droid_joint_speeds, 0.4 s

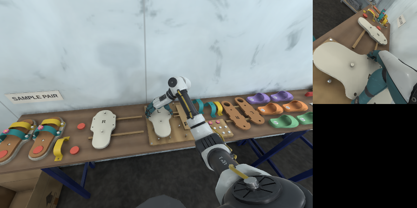R joints 34 30 86 65 -101 -61, 518 -326 48, 1 0 -100, 34 94 0, 96, tips 15 -23 117, 22 117 118, 4 117 120, -12 117 116, -28 107 101. Torso joints 300. Base. Head -30 40. Camera 100 -46 614, 62 -38 -69, -49 -87 3

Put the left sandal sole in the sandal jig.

[0.09, -0.05, -0.26, -0.02, -0.05, -0.11, 0.00, 0.000, -0.015, -0.002, -0.001, 0.003, -0.001, -0.001, 0.002, -0.004, 0.000, 0.000, 0.000, 0.000, 0.000, 0.000, 0.000, 0.000, 0.000, 0.000, 0.00, 0.00]
